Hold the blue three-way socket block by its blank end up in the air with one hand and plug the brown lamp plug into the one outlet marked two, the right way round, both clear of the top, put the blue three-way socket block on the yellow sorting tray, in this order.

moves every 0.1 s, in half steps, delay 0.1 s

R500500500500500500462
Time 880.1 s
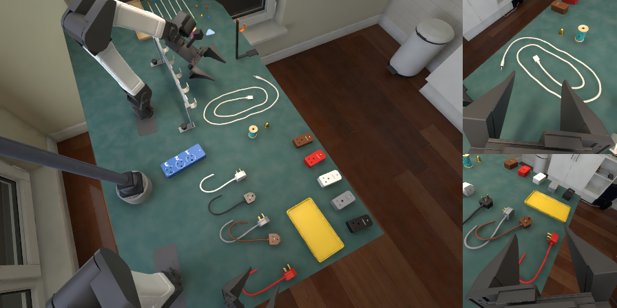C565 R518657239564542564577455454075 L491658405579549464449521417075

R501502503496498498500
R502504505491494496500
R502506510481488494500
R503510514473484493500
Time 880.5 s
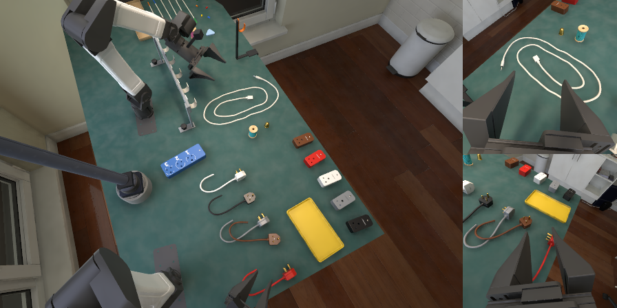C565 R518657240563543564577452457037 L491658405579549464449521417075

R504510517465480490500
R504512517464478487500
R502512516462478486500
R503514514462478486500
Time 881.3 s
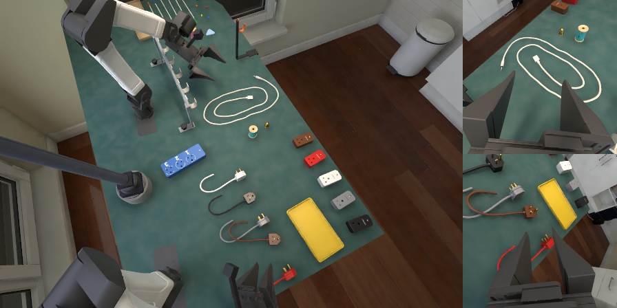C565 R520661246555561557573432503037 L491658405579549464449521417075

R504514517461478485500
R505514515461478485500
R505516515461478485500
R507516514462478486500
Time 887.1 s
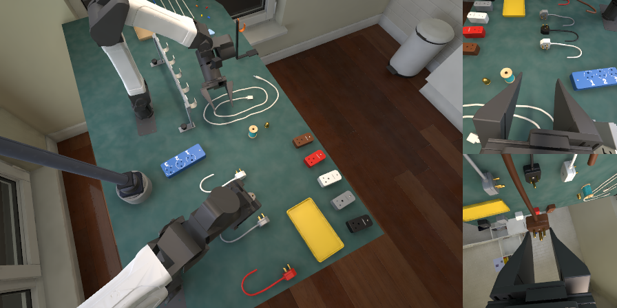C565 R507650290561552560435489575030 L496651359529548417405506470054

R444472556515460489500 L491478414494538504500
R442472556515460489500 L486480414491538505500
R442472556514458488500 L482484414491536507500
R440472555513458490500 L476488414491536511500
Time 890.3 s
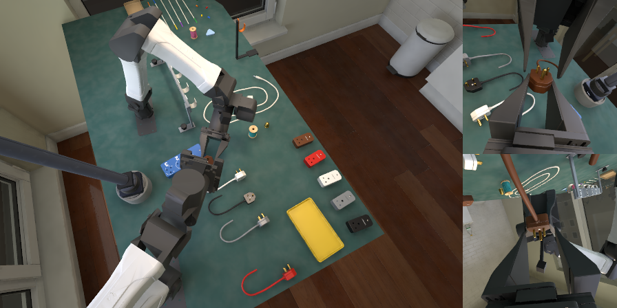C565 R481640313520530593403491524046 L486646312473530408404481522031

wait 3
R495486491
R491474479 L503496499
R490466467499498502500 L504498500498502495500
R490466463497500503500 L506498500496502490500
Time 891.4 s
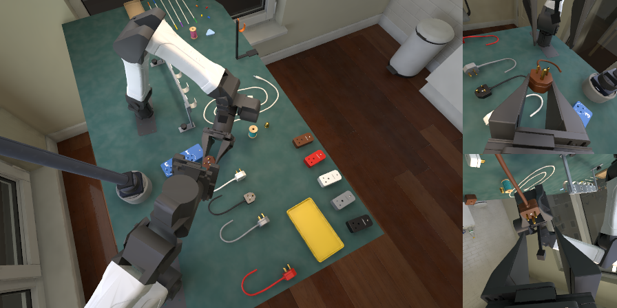C565 R479633306519534592404488525046 L488646313474530408404497526031

R487508499484506513500 L516504504490510457500
R487508501484506513500 L517506505491510455500
R488510502485506511500 L516506503490510457500
R488510502485506511500 L514506502490510457500
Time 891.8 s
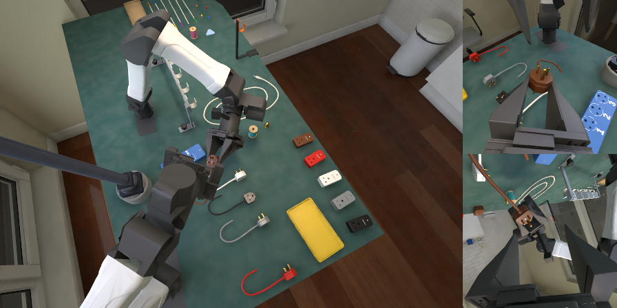C565 R476634306519544588406483529075 L491647313477530408408525531031

R488512503485504511500 L515504500490512457500
R487512505483504510500 L513502499488512456500
R485514505483504508500 L513502499488512456500
R485514505483504508500 L513500499488512456500
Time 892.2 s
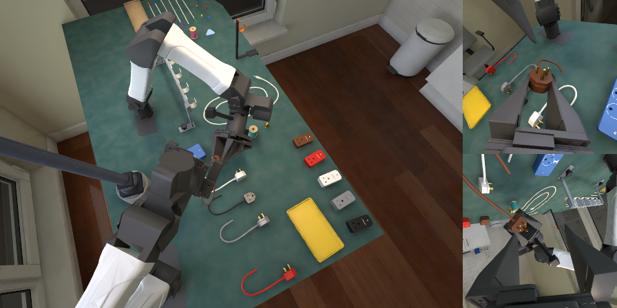C565 R474636307518554582408480533075 L493648313478530407421551535031

R487514505483504508500 L514498497488512456500
R488512508483504508500 L512496497487512458500
R485514509483504508500 L510494496487512460500
R483518508483504508500 L509494493487512458500
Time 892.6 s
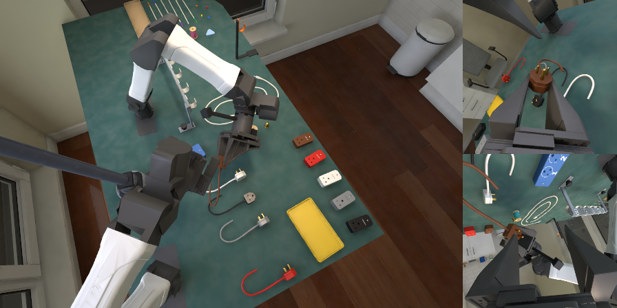C565 R471638309516562576410479537075 L495648313480530407441572536031

R483520508483504508500 L509492493487512458500
R483520508482504507500 L509492493486512457500
R485518511482504506500 L509492493486512457500
R485520511482504506500 L508490492486514457500
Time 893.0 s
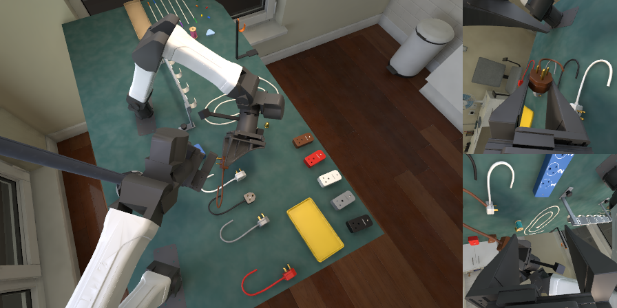C565 R468642311514571569411478541075 L497647312480528406465588533031

R485522511482504506500 L508490492487514458500
R485524511482504506500 L508488491487514458500
R486524512483506504500 L508488491487512460500
R486524512483506504500 L508488492487512460500
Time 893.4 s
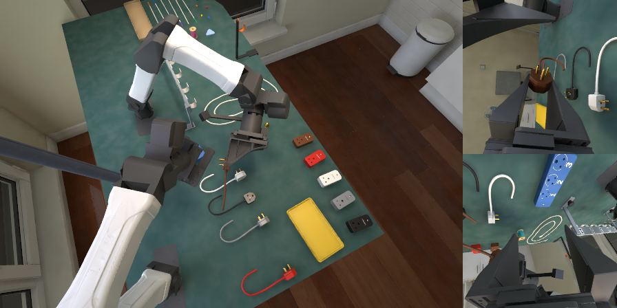C565 R465646313512578561413479545075 L499645310480527406494596529031

R489522511483506504500 L506488492489512459500
R491522511482506506500 L506488492490514457500
R492524514482506506500 L506488492490514457500
R494524515483506504500 L503490493491512459500
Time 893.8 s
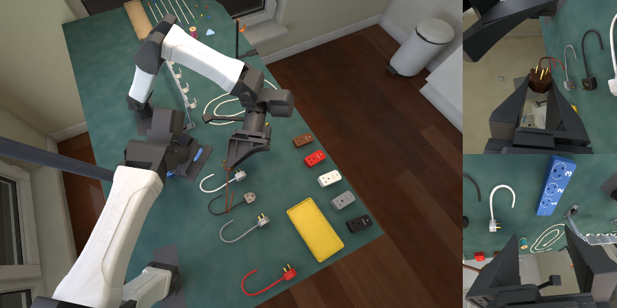C565 R463650316511585551415481550075 L500643309480526406526594521031

R494524515484508502500 L504492491491512459500
R494522515484508502500 L504490491492512457500
R496524516483510504500 L506486492493514456500
R497526516483510504500 L506486492495514456500
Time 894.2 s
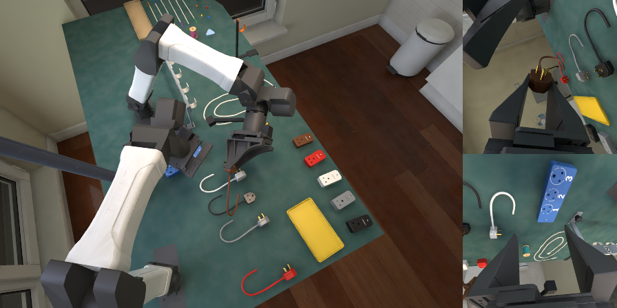C565 R461654319511590543417484554075 L501642307479526406548587514031

R497526516483510504500 L504486491495514455500
R499522517485510505500 L503492488496512457500
R502522520486512503500 L503492488496514457500
R504524521486512503500 L502490490496514457500
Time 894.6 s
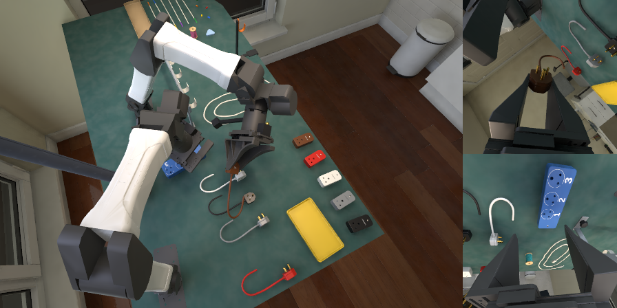C565 R461658323510594533421487560075 L502640305479529407570571506031

R507524520485512505500 L498488488497516455500
R507524520485512505500 L495490487498516458500
R509526521487514505500 L495488487498516458500
R510528522487514505500 L493490486498516458500
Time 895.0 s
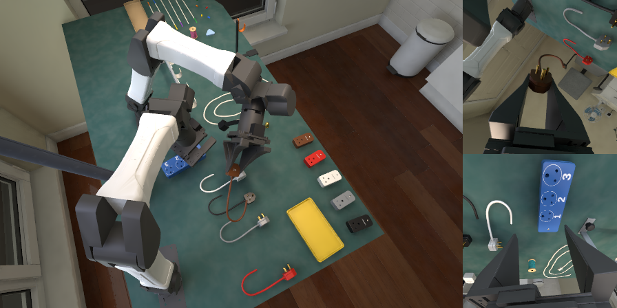C565 R462663327510597524426491567075 L501638303478533408587549496031

R511526524489514506500 L491490485498518458500
R510526524489514506500 L491490485498520458500
R511526526489516506500 L488490486500520459500
R511526526488516508500 L488488486500520459500
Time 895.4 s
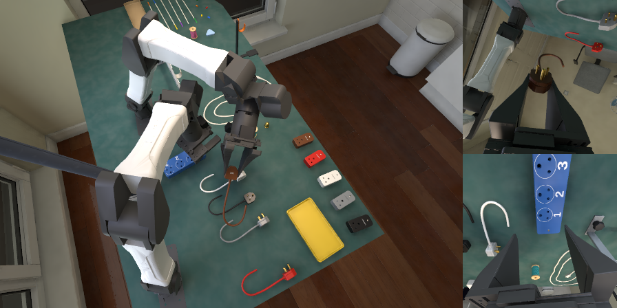C565 R464668331508598517432493573075 L500637300476537410596525485031

R512526527490516509500 L487486486500522459500
R513526525490516509500 L485486483497522460500
R511524524491514507500 L485488485499522462500
R510522522492512508500 L487488486499520467500
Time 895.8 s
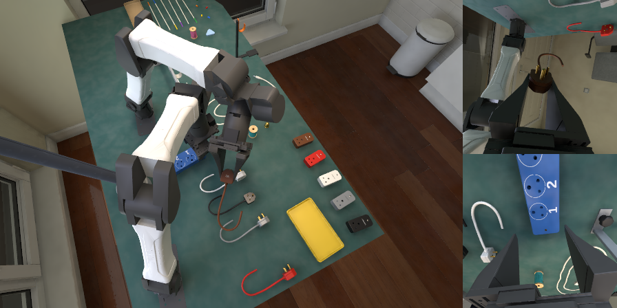C565 R467672336505599510440495580075 L498635297475543413596500472031

R508518517493510506500 L491492490500514474500
R506514511496508505500 L492492492499510482500
R502508505 L495494496500506489500
hold
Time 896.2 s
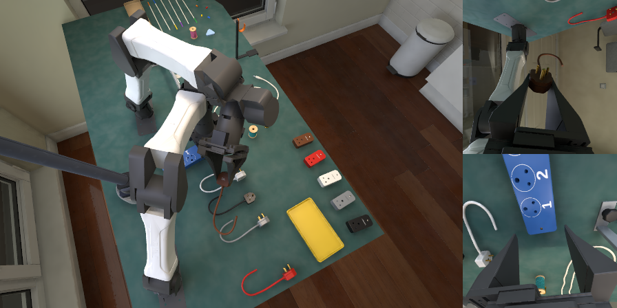C565 R468675339503600507445496583075 L496634295474546415592486464031

hold
hold
R496516498501502503500
R494532498502502505500
R494540498504500506500
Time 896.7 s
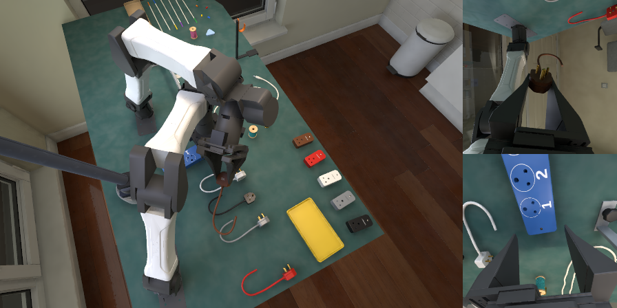C565 R468676339502600507445495583075 L496633295474546415592485463031

R496540498
R498534499503500503500
R499524502
R499514502
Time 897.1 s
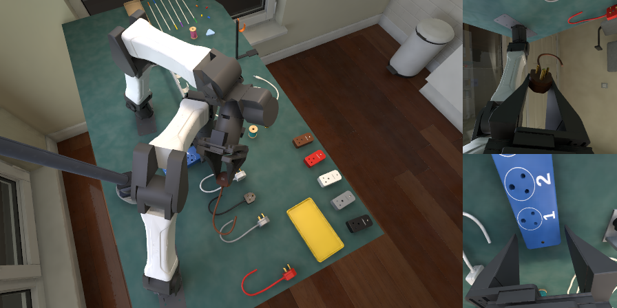C565 R468684339500600508446493584075 L496633295474546415592485463031

hold
hold
R500504500500500500460
R500504500500500500460
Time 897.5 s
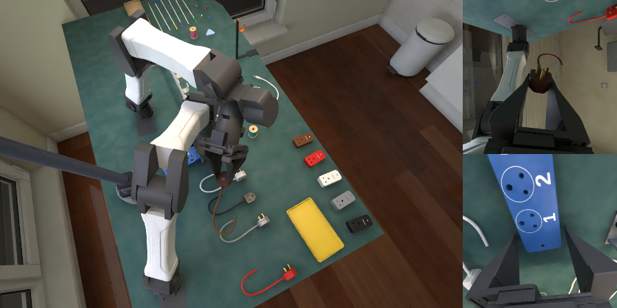C565 R468685339500600509446492584075 L496633295474546415592485463031

R500502500499500502460
R500502500499500502490
R499502502500500500490
R499502502500500500490
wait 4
R500488500500498500500
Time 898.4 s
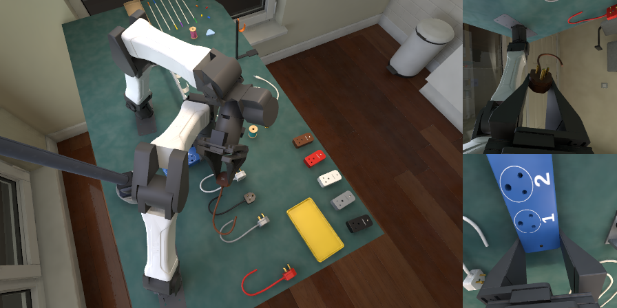C565 R467686339499600509446492584054 L496633295474546415592485463031

R501474498501496498500 L498498499
R499460491502490496500
R500452485501482492500 L499496502498500499500
R499452476501470487500 L501494503497498501500
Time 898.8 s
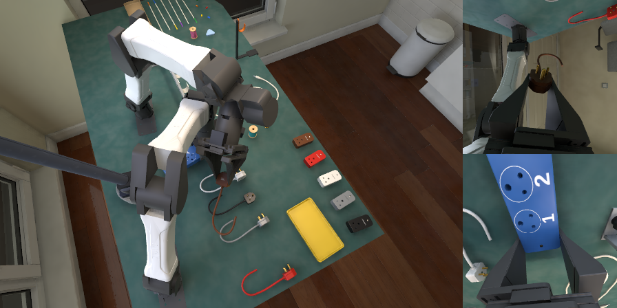C565 R468681338501600509442493581054 L496633295474546415592485463031

R498458469503464484500 L500492500496498500500
R500464465501460481500 L501492498495500502500
R500466463501460481500 L498492499495500502500
R501466466501458481500 L499490497495500502500
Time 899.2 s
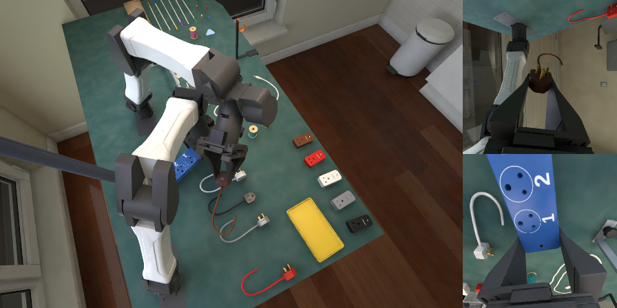C565 R468674333510599512425499566054 L496633296474545415592485464031

R500466470499460482500 L499490497495498502500
R502466470499458482500
R502466468500458480500 L500492500495498502500
R503470467498458480500 L500492500
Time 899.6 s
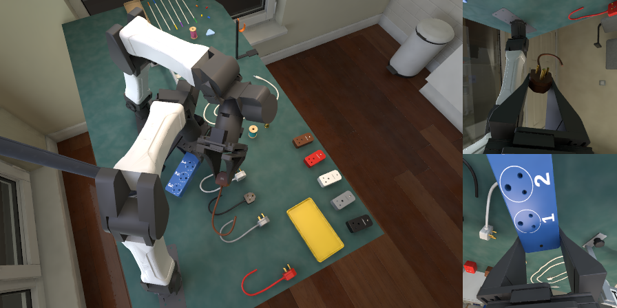C565 R468668328517597515411509545054 L496632296474543414593486465031

R504472469497458481500 L499490497495500502500
R505474474497458481500
R506474476497458481500 L500492496496500500500
R505476478497458481500 L498494495496500500500
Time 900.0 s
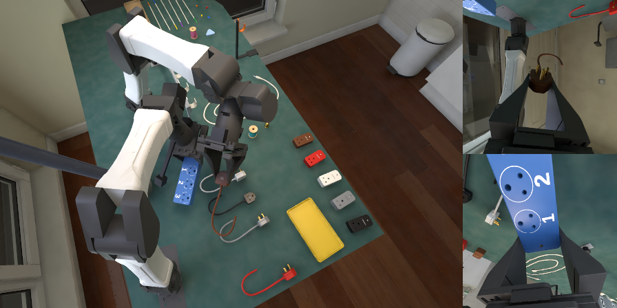C565 R468662322525595519404522516054 L496631295474542413593486466031

R504478480497458481500 L499494493496500500500
R503482484494458482500 L497494492496500500500
R501484487494458482500 L497494492
R502488490494458482500 L497496492
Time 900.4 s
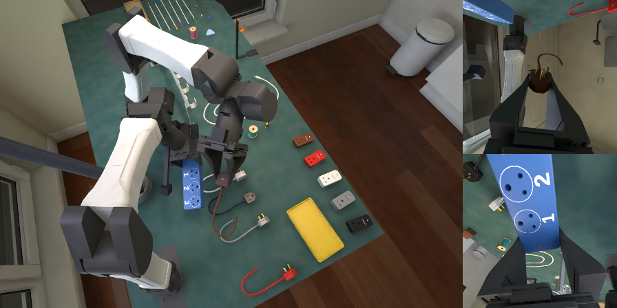C565 R468659319528593523405531493054 L495631294475540412593486466031

R501488492495458481500 L497496492
R503492493495458481500 L496496490496500498500
R504494495494458482500 L494496489
R506494496494458482500 L491498490
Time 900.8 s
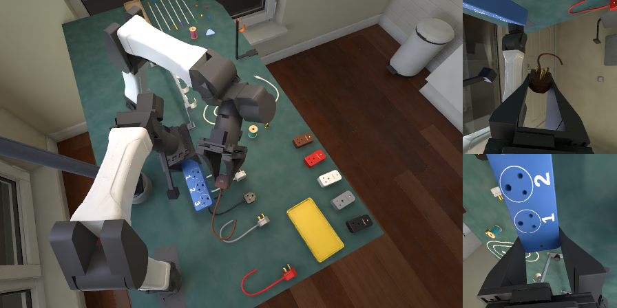C565 R468658317531591528414539467054 L495631293475540412593485467031

R506494496495458481500 L491498492499500497500
R509492493495458481500 L490500493502500496500
R511490489495458481500 L489502495
R513490486496458479500 L486506498503500497500
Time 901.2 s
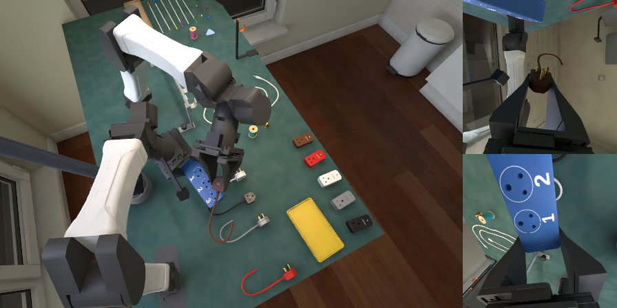C565 R468657316532589533430546445054 L493631292475540412593484466031

R511490483494460478500 L481508499505502498500
R510488481494460478500 L478510501
R511484479494460478500 L475512502507500499500
R512484477496462479500 L474514504507500499500
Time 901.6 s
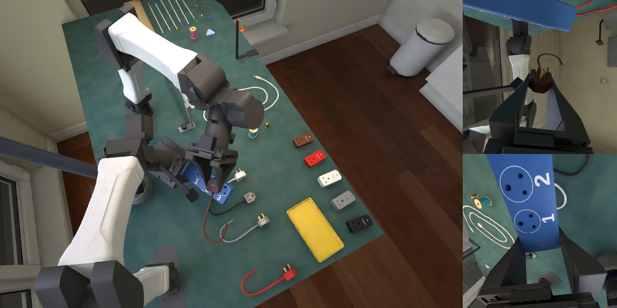C565 R470656312533587538452550427054 L489633292474542413592485465031

R512484477495468481500 L478512506507500499500
R510488482496476483500 L485510505
R509490489498482488500 L490508504503500499500
R507494494499490491500
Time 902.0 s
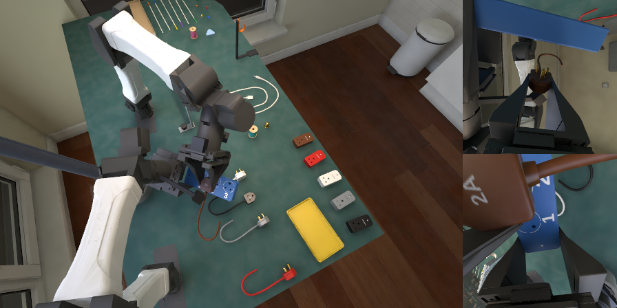C565 R471654308533585541473551418054 L485636293474546415592486464031

R504494500 L497500501
R504494502502498496500 L500498500501500498500
hold
hold
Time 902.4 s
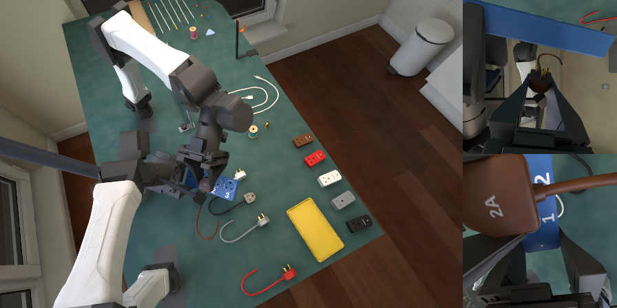C565 R471654307533585542475551417054 L485636293474547415592486464031

L504504502
L507508505498500499500
L510516507
L514520508497502501500
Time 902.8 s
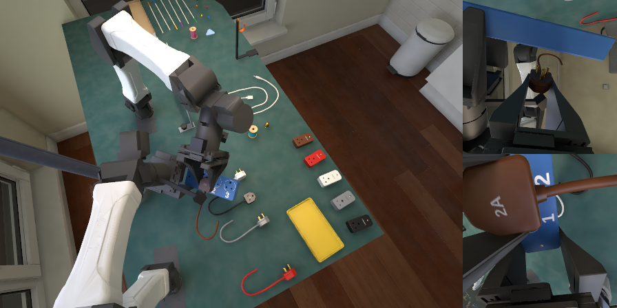C565 R471654307533585542475551417054 L485637293474546415592487464031

L512518507
L508514506497502501500
hold
L502504501497502501500
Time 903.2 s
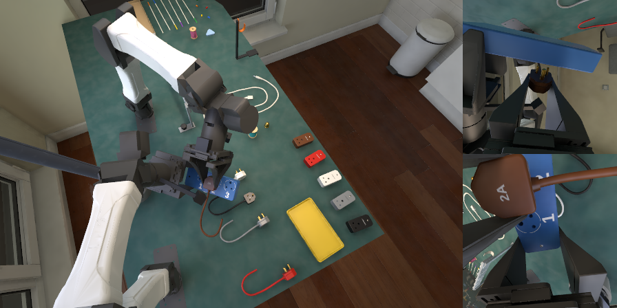C565 R471654307533585542475551417054 L487640295473546415592487464031

hold
hold
hold
L500502500497500501500
L502506501495500502500
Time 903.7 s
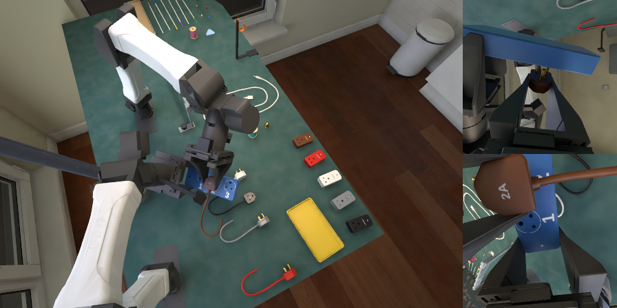C565 R471654307533585542475551417054 L488641295473546415592487464031

L503508503495500502500
L503506503495500502500
L504508502
R505496504 L506512502
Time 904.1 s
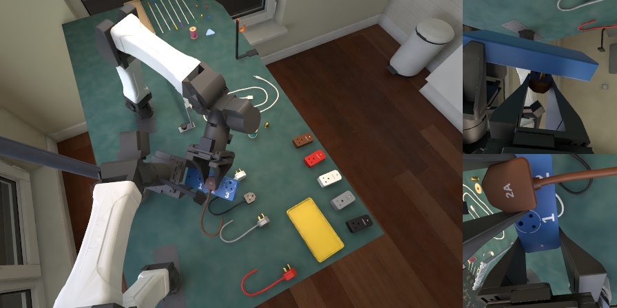C565 R471654307533585542475550417054 L488642296473543414593488464031

L509514504
L511516505
L511516505
L511514505
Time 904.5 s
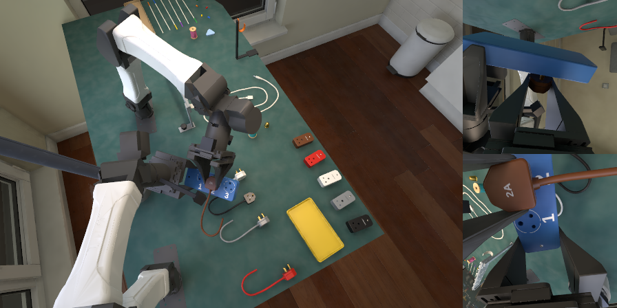C565 R471655307532585541474550417054 L488644296471541413593488464031

L511514505
R507492505
hold
hold
L511514505504498495519
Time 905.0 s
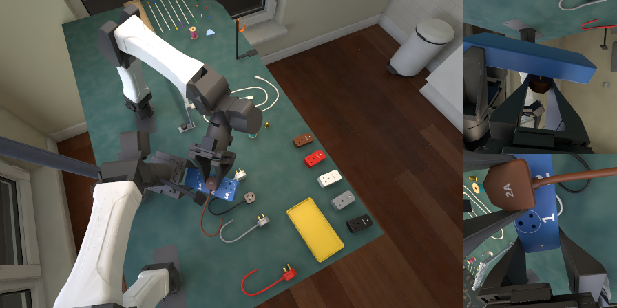C565 R471655307532585541474550417054 L488644296471540413592488464031

hold
hold
L507508503
L506504511502496501500
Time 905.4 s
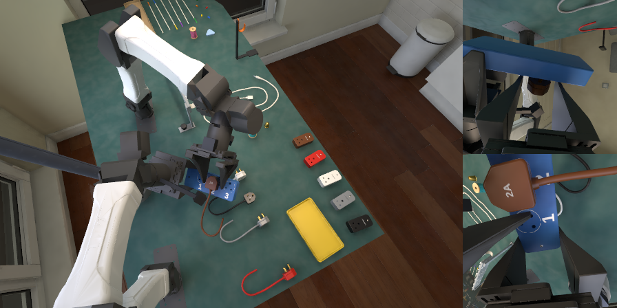C565 R471655307532585541475550417054 L489645296472541413593488464050

L507498529503494508500
L507488544504492517525
L506478552502490520500
L507482544509480541500
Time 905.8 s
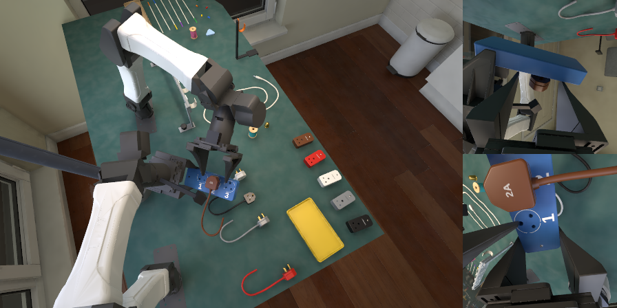C565 R471654307532585542475550417054 L490643302472541413594495467073

L508492527522466570500
L505498513530454598500
L502500505534450610500
L500500500534448614500
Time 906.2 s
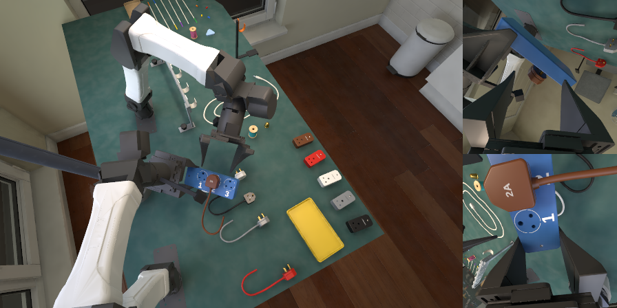C565 R470654308532585542476551417054 L491642307473540412587550496075

L500500500534448614500
L501500498528456599500
L505502498517470568500
L506506492506484542500
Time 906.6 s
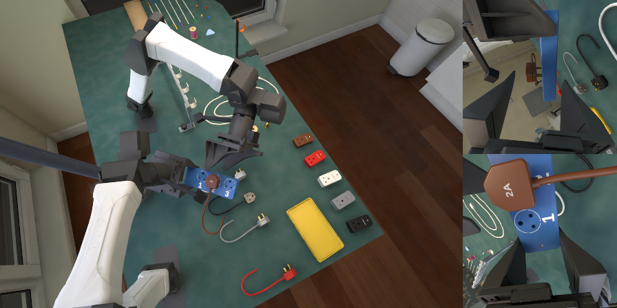C565 R470654308532585542476551417054 L491642307473540412542587527075

L503510484502490527500
L498516475501494518500
L494520469500496511500
L489518469
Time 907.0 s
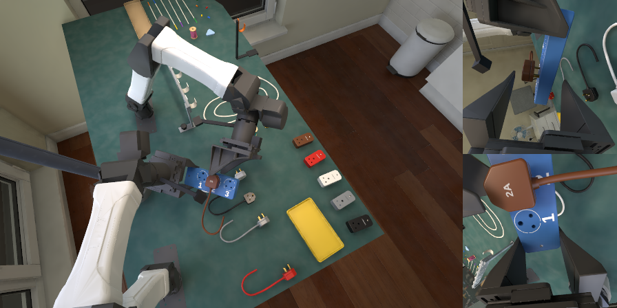C565 R470654308532585542476551417054 L491644303472538412526591531075

L490512476499500502500
L492506483500502500461
L496502490
L499502493
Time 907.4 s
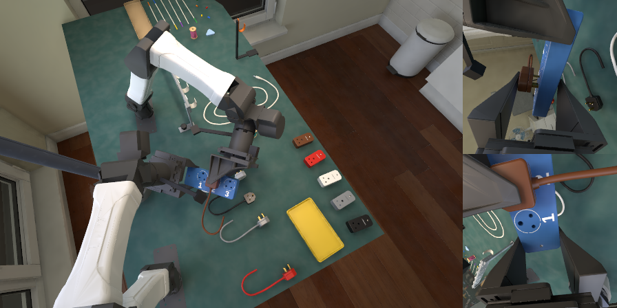C565 R470654308532585542476550417054 L489646299471537412525592530051

hold
L500500496
hold
L499500493
L499500493501500503504
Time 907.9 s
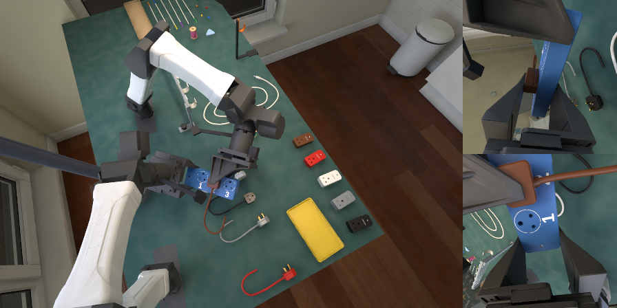C565 R471654308533585542476550417054 L490647299472538412526592531042

L499502493501500503508
L499502493
hold
hold
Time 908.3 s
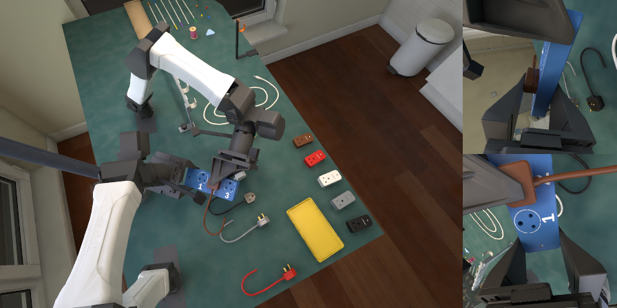C565 R471654307533585541475550417054 L490647298471538412526592531042

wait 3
L497502497501498503524
hold
L499500497
L501498498500500500500
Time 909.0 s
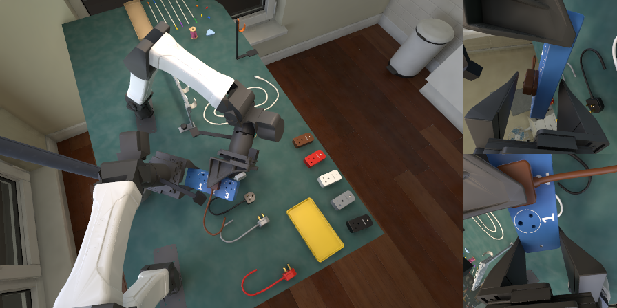C565 R471654307533585541475550417054 L489648298472538412524592531066

L503494508
L508486523
R512496503502500496500 L513478542498498499500
R523496501501504498500 L522472561498494499500
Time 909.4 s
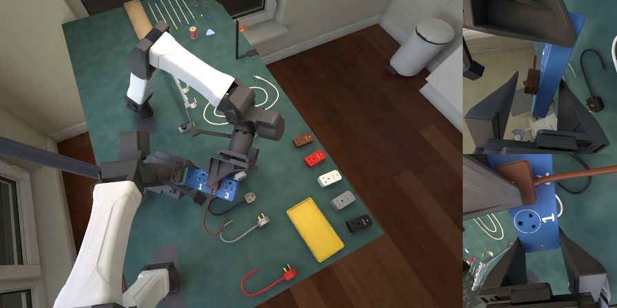C565 R471654307533585541475550417054 L490647299472538412525592531066

R548500494497510503500 L525470574498490499500
R579506488492518508500 L526470578497484497500
R602510480489522511500 L522472581497480497500
R612512476489526511500 L520472580497478497500
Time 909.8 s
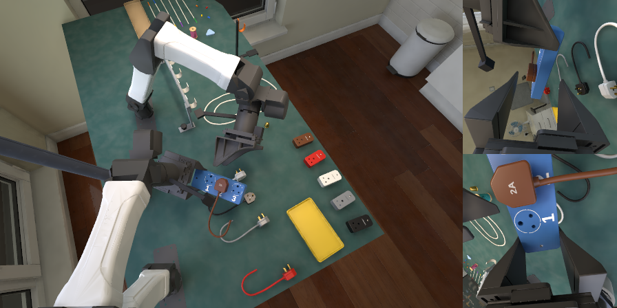C565 R479655306533587537468547418054 L494642312478538410523592533066

R618512474488526512500 L519472578497478497500
R619512475488526512500 L519474573497478497500
R619512475487524514500 L518476571497478497500
R618516474487524514500 L518478571499476497500
